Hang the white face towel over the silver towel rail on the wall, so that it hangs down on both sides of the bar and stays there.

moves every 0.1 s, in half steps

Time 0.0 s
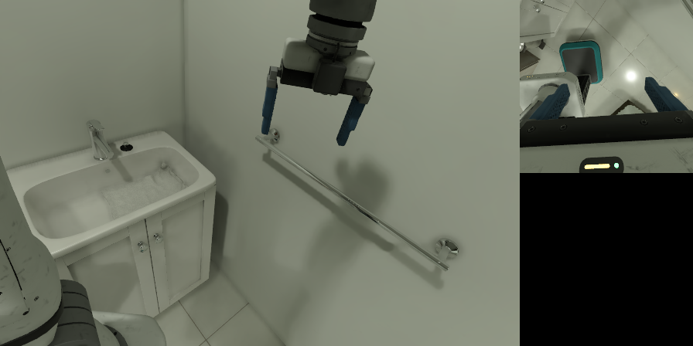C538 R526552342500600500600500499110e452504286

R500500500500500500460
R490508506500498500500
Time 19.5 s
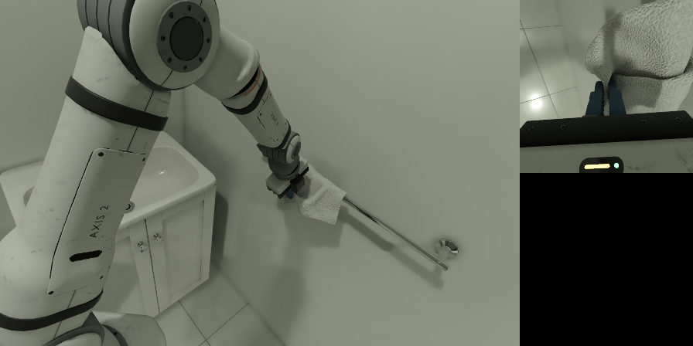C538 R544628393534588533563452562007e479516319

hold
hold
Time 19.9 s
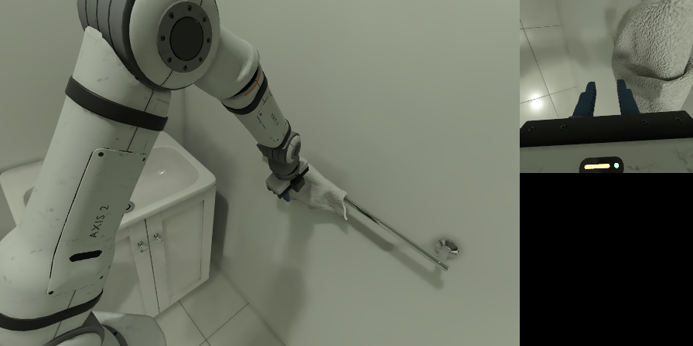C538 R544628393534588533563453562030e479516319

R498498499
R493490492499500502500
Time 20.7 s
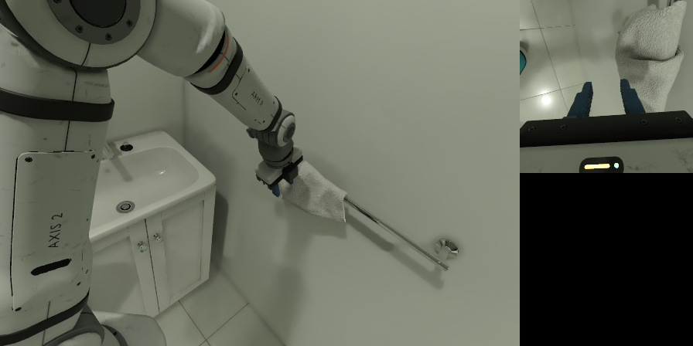C538 R534613383529591529565458564044e468509307

R463424463495500506540
R464418464493500505500
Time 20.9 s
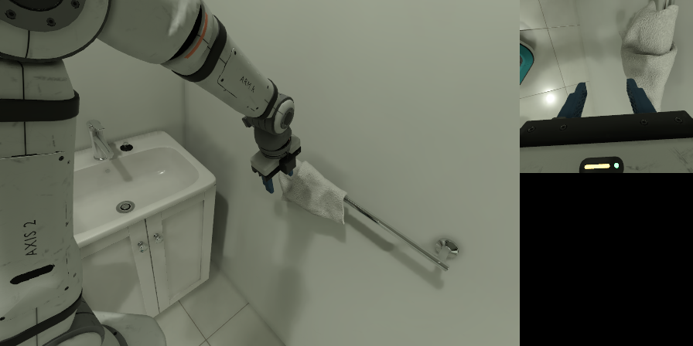C538 R529605379528592528566461564062e462507301

R466416465492500507500
R472430472495500506500
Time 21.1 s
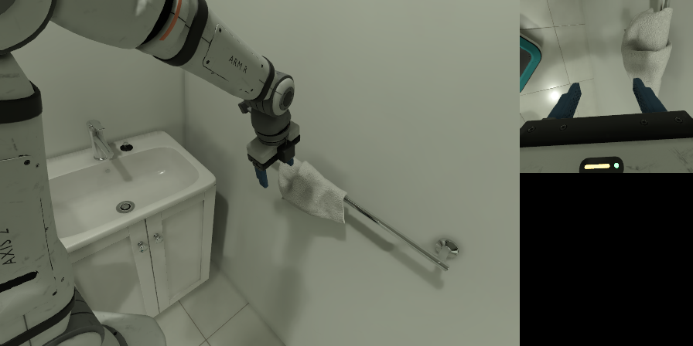C538 R526596375526593525567464565079e458505295

R480448478496500504500
R488470487
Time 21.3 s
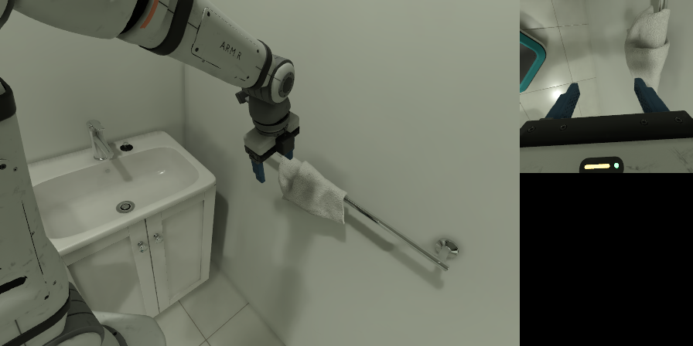C538 R524592373525594525567465566080e455505291

hold
hold
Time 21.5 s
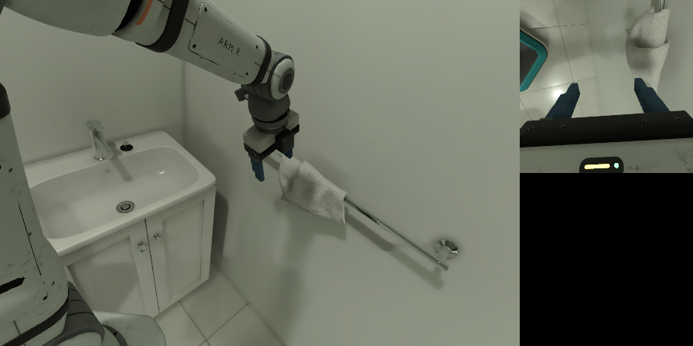C538 R524591373524594524567466566080e454505290

hold
hold
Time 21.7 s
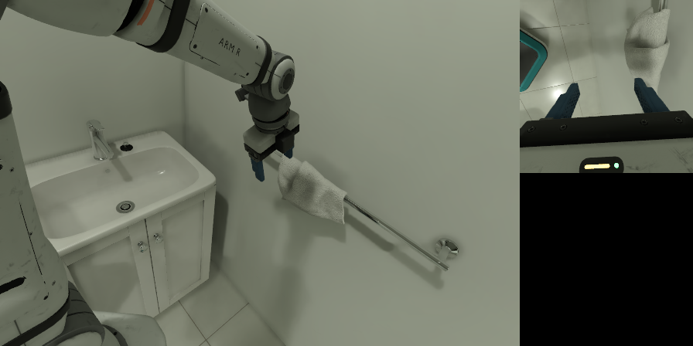C538 R524591373524594524567466566080e454505291

hold
hold
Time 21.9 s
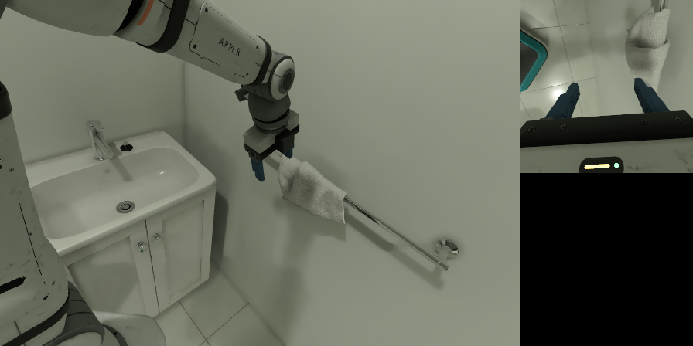C538 R524591373524594524567466566080e454505291

hold
hold
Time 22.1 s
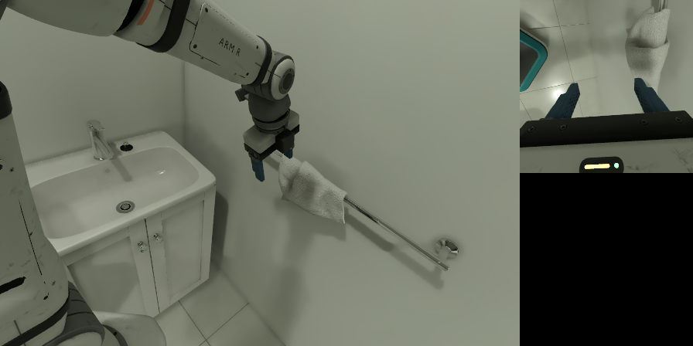C538 R524591373524594524567466566080e454505291

hold
hold
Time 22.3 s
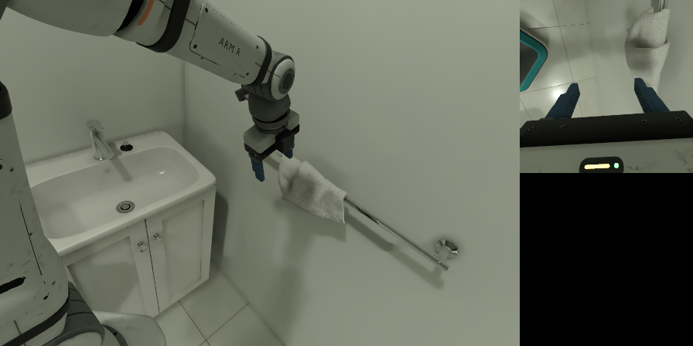C538 R524591373524594524567466566080e454505291

hold
hold
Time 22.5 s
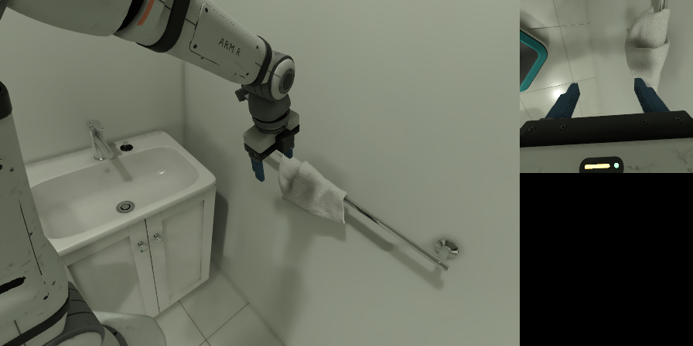C538 R524591373524594524567466566080e454505291

hold
hold
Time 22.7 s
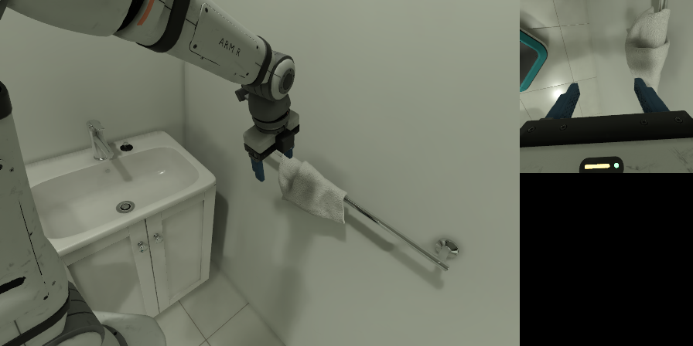C538 R524591373524594524567466566080e454505291

hold
hold
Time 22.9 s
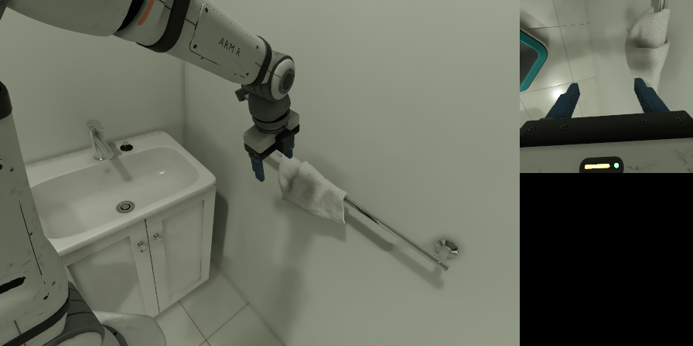C538 R524591373524594524567466566080e454505291

done
